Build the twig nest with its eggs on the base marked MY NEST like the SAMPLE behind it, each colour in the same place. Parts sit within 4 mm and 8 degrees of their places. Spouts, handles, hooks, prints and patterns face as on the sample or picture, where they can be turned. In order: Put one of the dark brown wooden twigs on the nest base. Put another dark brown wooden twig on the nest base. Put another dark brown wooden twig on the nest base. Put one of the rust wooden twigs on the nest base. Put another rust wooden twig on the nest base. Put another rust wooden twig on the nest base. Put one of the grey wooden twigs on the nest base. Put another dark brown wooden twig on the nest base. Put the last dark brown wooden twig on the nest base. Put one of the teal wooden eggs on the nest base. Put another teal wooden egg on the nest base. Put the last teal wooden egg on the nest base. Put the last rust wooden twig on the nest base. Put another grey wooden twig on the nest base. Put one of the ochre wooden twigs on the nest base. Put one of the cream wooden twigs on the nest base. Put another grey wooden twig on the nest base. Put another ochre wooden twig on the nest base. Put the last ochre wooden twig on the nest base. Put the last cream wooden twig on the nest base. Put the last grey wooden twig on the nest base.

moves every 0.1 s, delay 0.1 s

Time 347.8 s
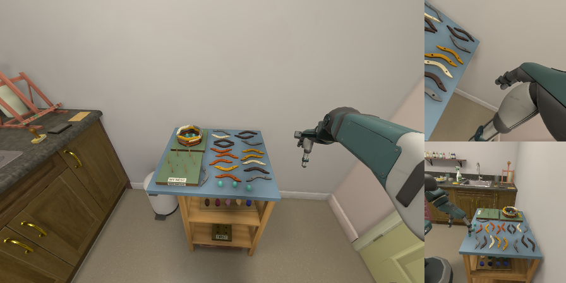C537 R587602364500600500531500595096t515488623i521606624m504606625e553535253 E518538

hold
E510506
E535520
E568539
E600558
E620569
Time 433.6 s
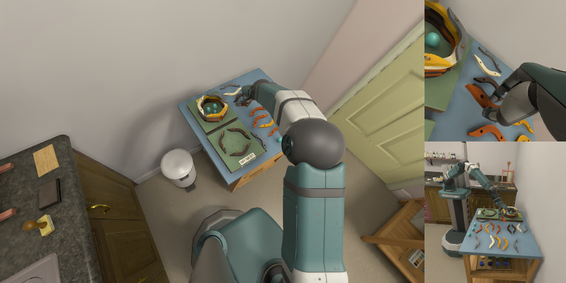C563 R543659389513599503481499598003t515534624i516560626m507544570e546566283 E562563

R463480464499492499500
R463486462499493500500
R463491459499493500500
R464494457500492499500
R466497456500491499500
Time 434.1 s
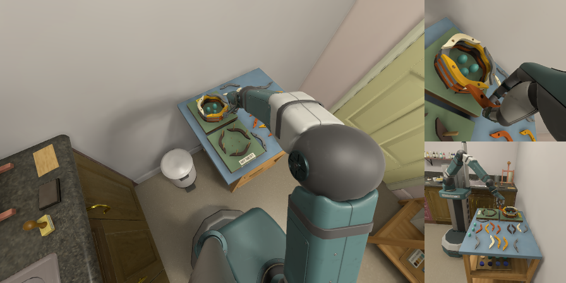C563 R523651368514599505468499595003t515534624i516560626m507544570e539549269 E562563

R467500455499492499500
R470502457499492500500
R474503460500493500500
R482503470500495500500
R489502481499497500500
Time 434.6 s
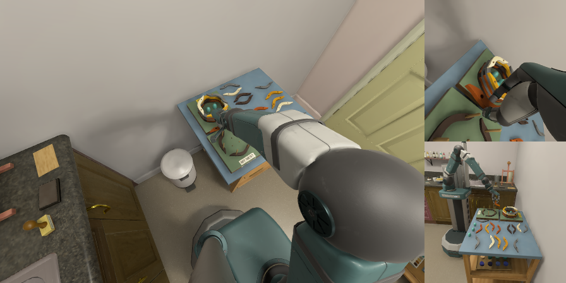C563 R509651346514599508454499589003t515534624i516560626m507544570e535540256 E562563

R494502491
hold
hold
hold
B502500500
B508500500
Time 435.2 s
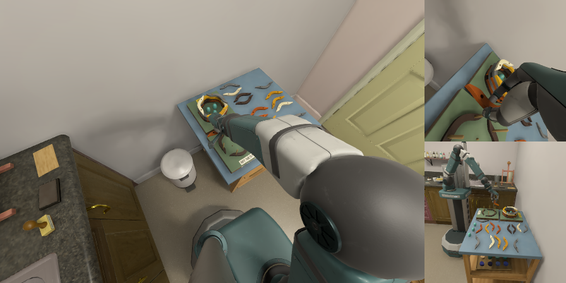C563 R506652343514599508453500588003t515534624i516560626m507544570e534539253 E562563

B516500500
B525500501
B533500501
B541500502
B548500502
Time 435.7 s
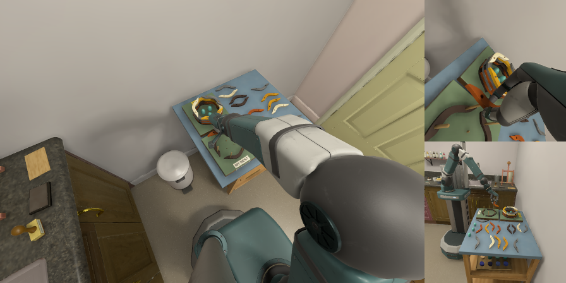C563 R507652343514599508453500588003t515534624i516560626m507544570e534539254 E562563

B554500502
B559500502
B564500502
B567500503
B569500503
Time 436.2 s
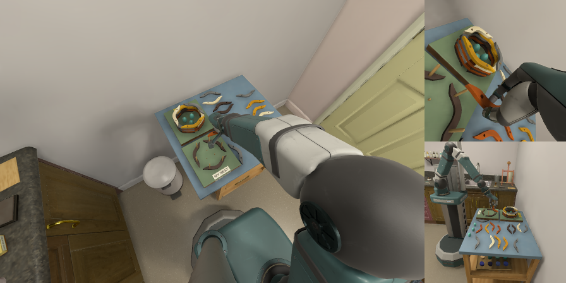C563 R507652343514599508453500588003t515534624i516560626m507544570e534539254 E562563

B571500503
B571500502
B570500502
B567500503
B564500503
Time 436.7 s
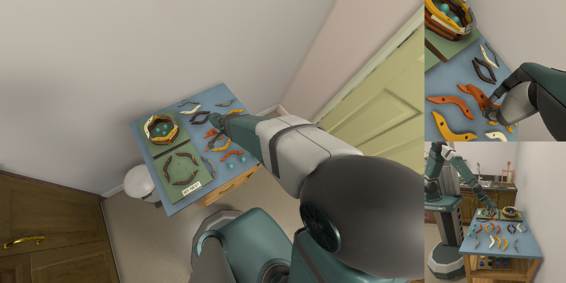C563 R506652343514599507453500588003t515534624i516560626m507544570e534539253 E562563

B560500502
B556500502
B550500502
B543500502
R499499499 B535500501
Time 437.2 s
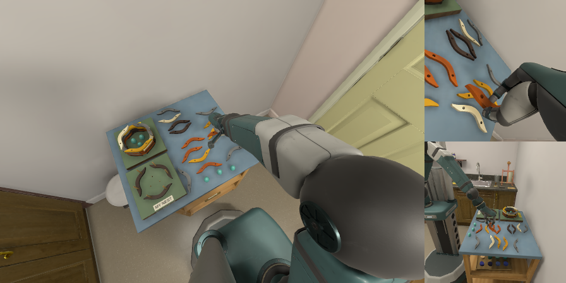C563 R506652342514599507453500588003t515534624i516560626m507544570e534539253 E562563

B527500501
B519500500
B511500500
B503500503
B500500514
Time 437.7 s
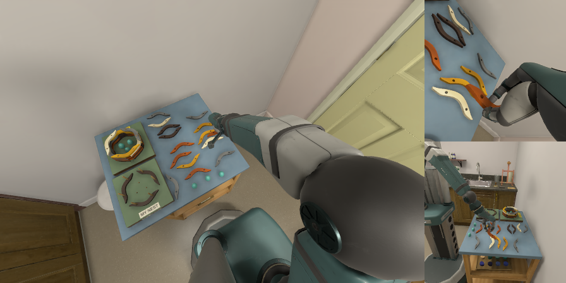C563 R506652342514599507453500588003t515534624i516560626m507544570e534539253 E562563

B499500531
R500500500 B500500547
R499500500 B500500559
B500500566
B500500567
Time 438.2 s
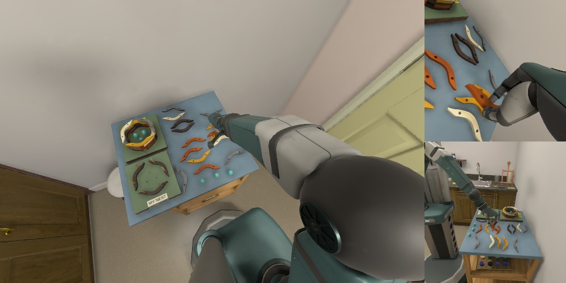C563 R506652342514599507453500588003t515534624i516560626m507544570e534539253 E562563

B500500563
B500500555
B500500542
B500500525
R501500500 B500500509
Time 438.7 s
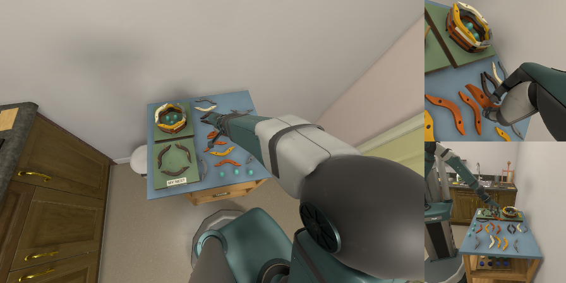C563 R506652343514599507453500588003t515534624i516560626m507544570e534539253 E562563

hold
hold
hold
hold
R495499496500499500500
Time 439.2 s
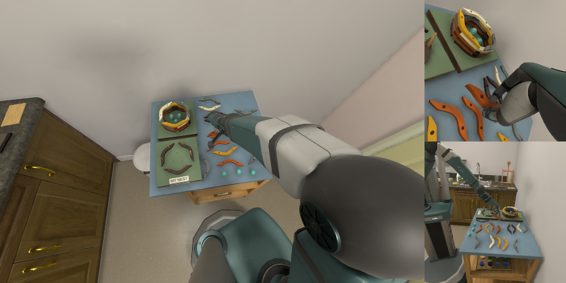C563 R506652343514599508453500588003t515534624i516560626m507544570e534539253 E562563

R489499491500497500500
R479498484500495500500
R470498476500493500500
R464498469500491500500
R461498465500490500500
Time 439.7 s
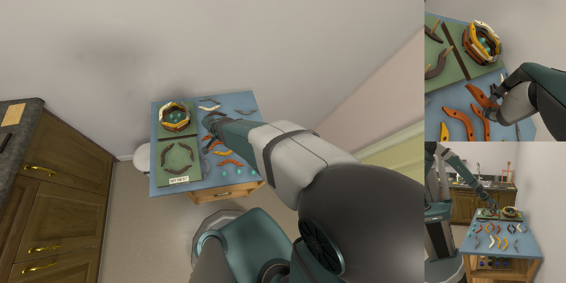C563 R498651336513599509447500584003t515534624i516560626m507544570e532537250 E562563

R461499462499489500500
R463501461499489500500
R466505462500490501500
R471507465500491501500
R481509476499494500500
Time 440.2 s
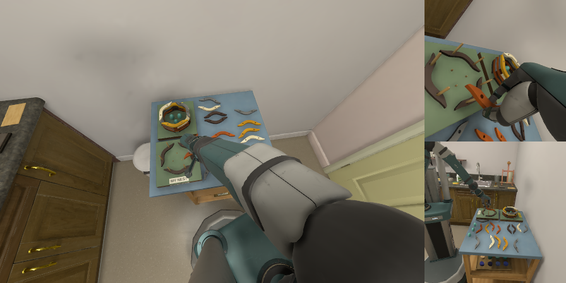C563 R479652317511599511431500572003t515534624i516560626m507544570e527534242 E562563

R489510486499497500500
hold
R498502497
R499500499
hold
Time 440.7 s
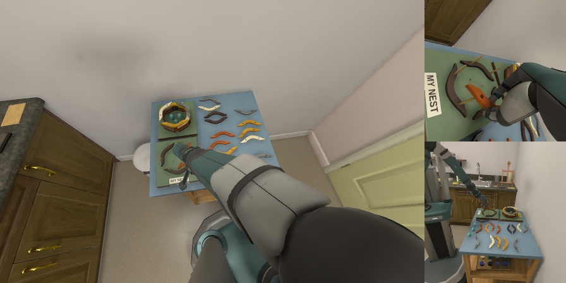C563 R474655310510599511427500568003t515534624i516560626m507544570e525535241 E562563

hold
R499502499
R499504499500499500500
R499506500
R500506500
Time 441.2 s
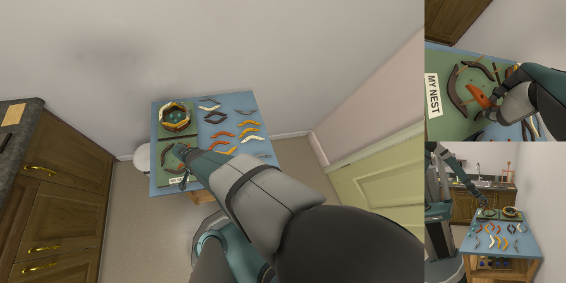C563 R473656310510599511427500568003t515534624i516560626m507544570e524535242 E562563

R500506500
R500507500
R500507500
R501506500
Rt502503500
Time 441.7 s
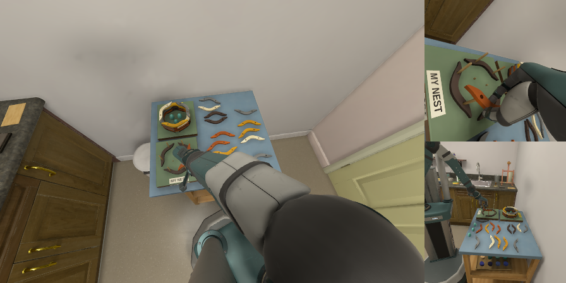C563 R473660310510599511426500568003t515534624i516560626m507544570e522537244 E562563

R500501499
hold
hold
R500505500
R500512500
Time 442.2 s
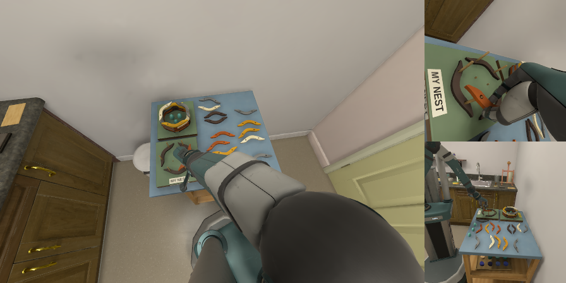C563 R473661310510599511426500568003t516533625i516560626m507544570e522537245 E562563

R500519500t501503499i500497499
R500522499
R500519499m500500501
R500513500t500504499
R500507499i501496499
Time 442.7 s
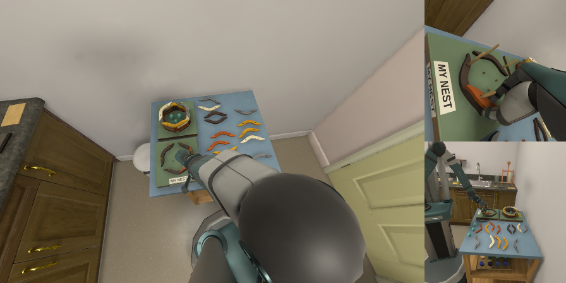C563 R473670310511599511426500568003t515533625i516560626m507544570e518541250 E562563

Rm500500499
Rt501504499
hold
Rt501503499i500497499
Rt500501500i500499500
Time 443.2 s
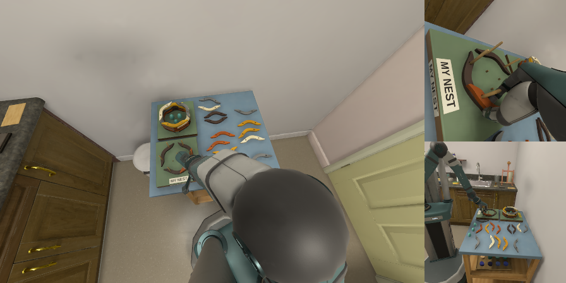C563 R473671310510599511426500568003t515533625i516560626m507544569e517542251 E562563

Rt500499500i500501500
Rt500497500i500503500
Rt500495500i500505500
Rt500493500i499507500m500500502
Rt500495500m500499503
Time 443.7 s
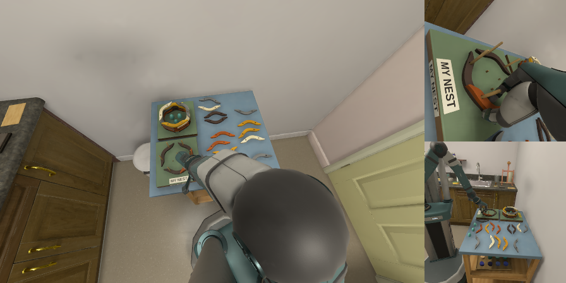C563 R473671310510599511426500568009t515530625i516564626m507544569e517542251 E562563

Rm500499503
Ri500501500m500500502
Rm499501502
R500499500
R500494500
R501487501m500500501
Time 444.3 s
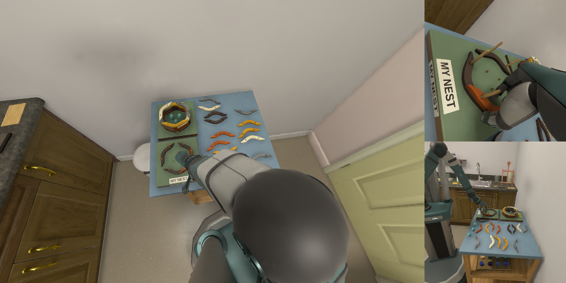C563 R473671310510599511426500568015t515526625i515568626m506544574e517542251 E562563

R502476502501500500500
R504466506
R513466517502501498500
R522475528504501497500
R529489536505501496500
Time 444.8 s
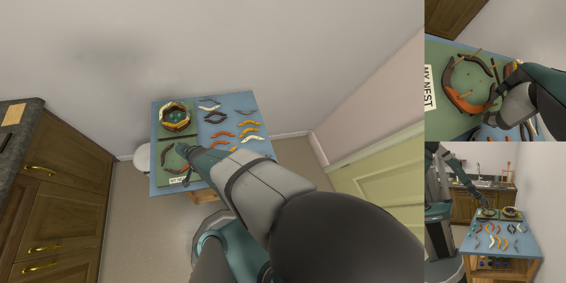C563 R477657315512598514427499568015t515526625i515568626m506544574e524537245 E562563

R533502538505502495500
R535512537505502495500
R536518534505502495500
R534521530504502495500
R530522524504501496500
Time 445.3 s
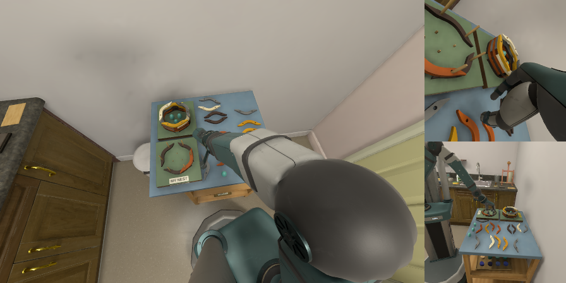C563 R494661334521595521429500571015t515526625i515568626m506544574e528540253 E562563

R521518516503501497500
R513513508
R506506503
hold
R501500500
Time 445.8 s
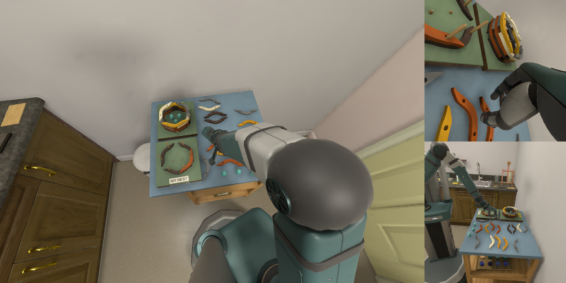C563 R502668340525594524430500572015t515526625i515568626m506544574e529545261 E562563

hold
hold
R500504500
R501510500
R501518500501500500500
R501523500
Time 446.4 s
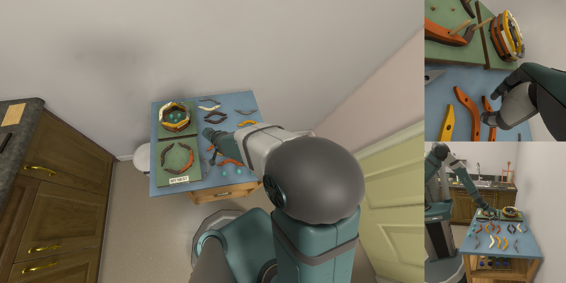C563 R502671340525594524430500572015t515526625i515568626m506544574e528546263 E562563

R501521500
R500516500
R500511500
R500507499
R500503499
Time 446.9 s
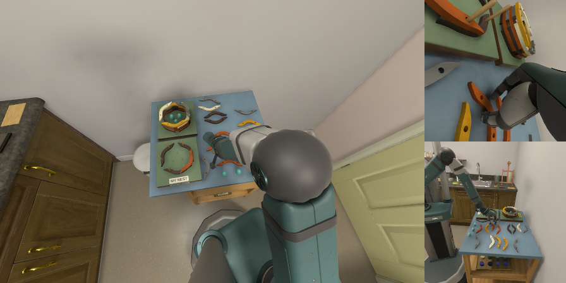C563 R503680340525594525430500572015t515526625i515568626m506544574e526552269 E562563

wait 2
Ri500499499
Rt500506500i500493500
hold
Rt501506500
Rt501506500i501494500
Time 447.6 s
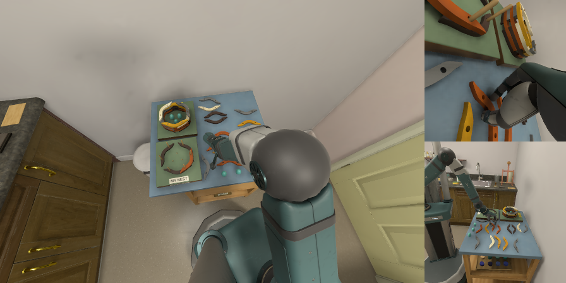C563 R502680340525594525430499572009t514529625i515564626m506544574e526552269 E562563

Rt501503499i501495499
Rt500504499i501493498m500500498
Rt500504499i501493498m500500497
hold
Rm500500497
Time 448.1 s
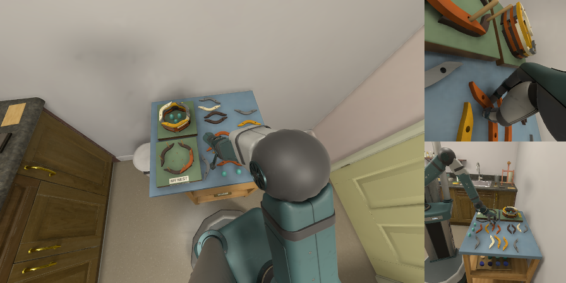C563 R502680340525594525430499572003t515533624i516559626m506544573e526552269 E562563

R500495500i501496499
R499489500m500500498
R494479500499501501500
R488472500497502503500
R476469501496504506500
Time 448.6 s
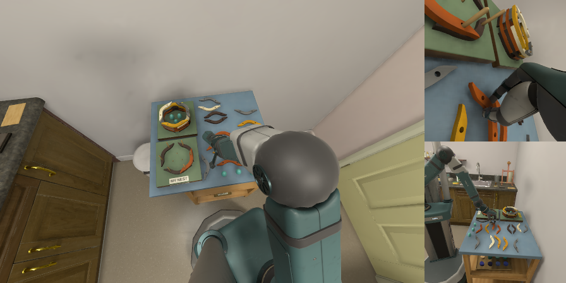C563 R501676340524594524430499572003t515533625i516559626m506544570e527550266 E562563

R466470500495506509500
R460471498493507510500
R458474496493507510500
R457477495493507510500
R457480493492507510500
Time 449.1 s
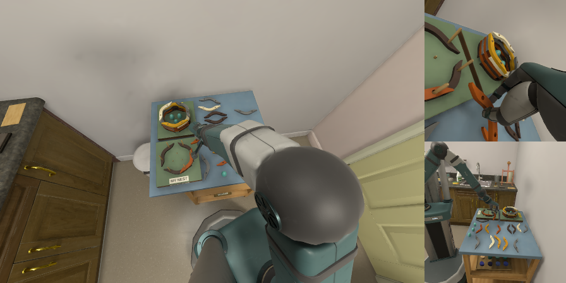C563 R483660339512599512439497579003t515533625i516559626m506544570e524544258 E562563

R459483492492507509500
R464487492494506507500
R474493493496504505500
R483497495497503504500
R492499497t502505499i500496499
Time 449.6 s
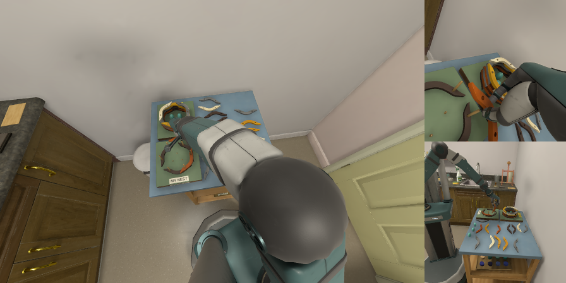C563 R464652335498600500449499586003t515533625i516559626m506544570e519544255 E562563

hold
hold
hold
R499504500
R499508500
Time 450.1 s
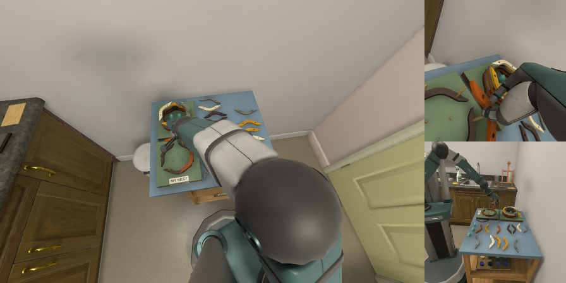C563 R462652335497600498450500587003t516533625i516559626m506544570e518544255 E562563

R500510500t500504499
R500510500
R499508500
R498507499
R497507498
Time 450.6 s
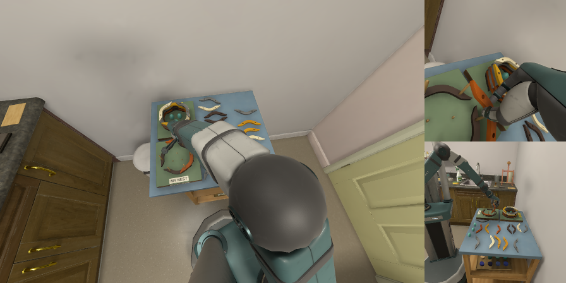C563 R461657335497600498450500587003t516533625i516559626m506544570e517546257 E562563

R497507497500499500500
R498506498
R499506499
hold
hold
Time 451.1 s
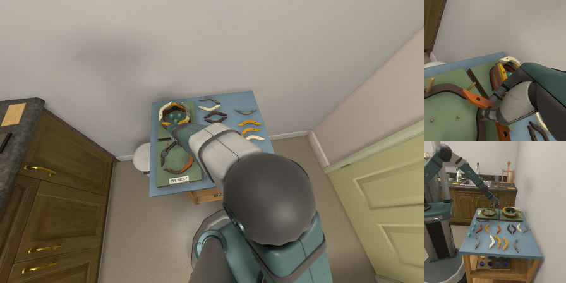C563 R460660334497600498449500586003t516533625i516559626m506544570e515548258 E562563

hold
R500499500
R500494500
R498489500t499504499
R491486502
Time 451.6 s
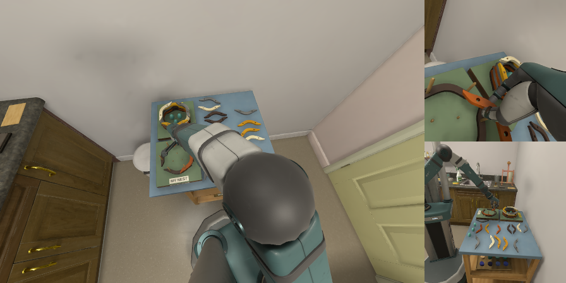C563 R460659334497600498449500586003t516533625i516559626m506544570e516547258 E562563

R483487505499499501500
R482493506
R486500504m500500501
R492502501500499500500t500503499
R497500500
